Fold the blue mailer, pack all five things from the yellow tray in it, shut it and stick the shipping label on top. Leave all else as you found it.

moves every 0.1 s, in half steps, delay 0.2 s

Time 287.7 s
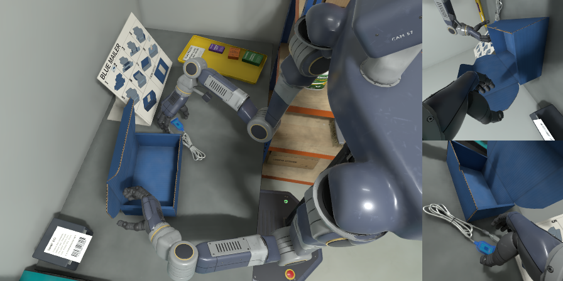C558 R467729409500600500422500438076t515501624i521592625m504592625r487593622l472594608e545700387 L442698313407532516482500402059t515490625i521416625m504416625r487415622l473413609e554703291

hold
R494520508
R488540516
R490542513
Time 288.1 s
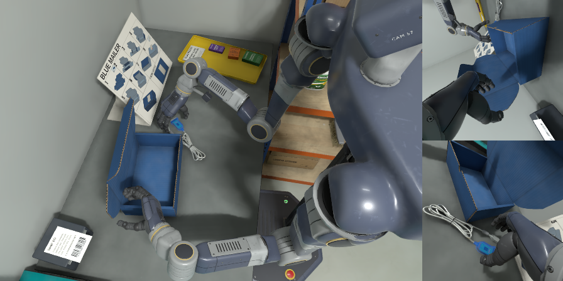C558 R466729409500600500422500438076t515501624i521592625m504592625r487593622l472594608e545700387 L442698313407532516482500402059t515490625i521416625m504416625r487415622l473413609e554703291

R496532505
R503518500
hold
hold
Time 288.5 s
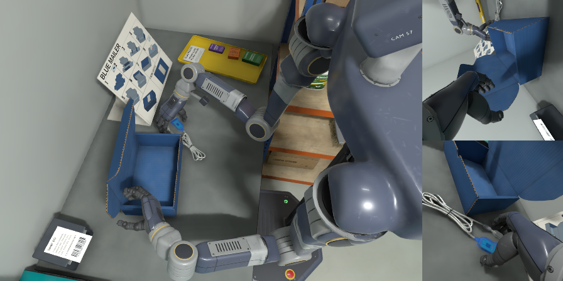C558 R464738411500600500422500438076t515501624i521592625m504592625r487593622l472594608e544700388 L442698313407532516482499402059t515490625i521416625m504416625r487415622l473413609e554703291

hold
Rt500504500i500495500m500496500r500496500l500496501
Rt500505500i500494500m500495500r500495500
Rt500505500i500494500m500495500r500495500l500496501
Rt500505500i500494500m500495500r500495500l500493501
